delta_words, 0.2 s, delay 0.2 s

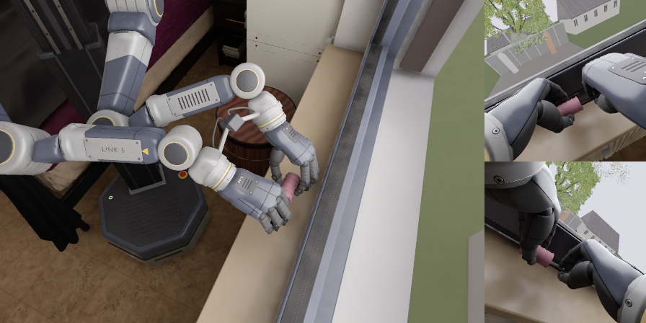R 61 553 248, 37 92 -15, 82 -40 -41, 5, tips 15 36 124, 21 56 125, 4 56 126, -12 51 122, -27 53 110. L 94 548 312, -2 94 -34, -87 16 47, 26, tips 15 -26 124, 21 -67 126, 4 -68 125, -12 -68 121, -28 -64 109. Camera 1517, -1 82 57, 100 1 0

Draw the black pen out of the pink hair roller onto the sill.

R left 16 up 1 near 33 close 5t500507499i500497499m500498499r500500500l500500500 L right 0 close 15t501490497i500508498m500503499r500501499
